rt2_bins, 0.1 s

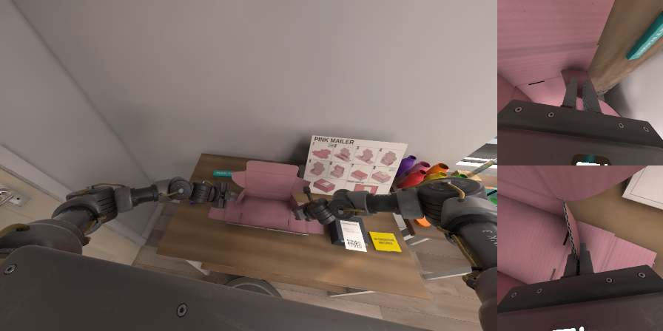R 513 -153 18, 40 26 -88, 56 -83 1, 2. L 511 149 54, 42 -53 -74, 88 2 48, 12. Base. Camera 122 15 769, 64 11 -76, 17 -99 0

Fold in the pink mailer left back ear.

0 128 128 128 128 128 128 254 127 116 126 132 119 130 227 128 128 128
